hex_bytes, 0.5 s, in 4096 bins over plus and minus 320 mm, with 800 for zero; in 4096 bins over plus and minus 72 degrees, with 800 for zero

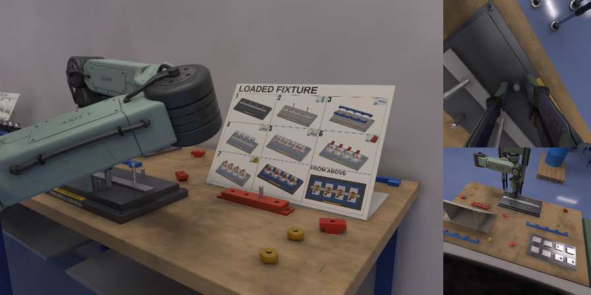R -286 246 767, 0 100 0, -95 0 -31, 25. Base. Camera 1164, 0 22 98, 100 2 0

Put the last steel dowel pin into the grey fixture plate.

8447406908017FF897C25800800800
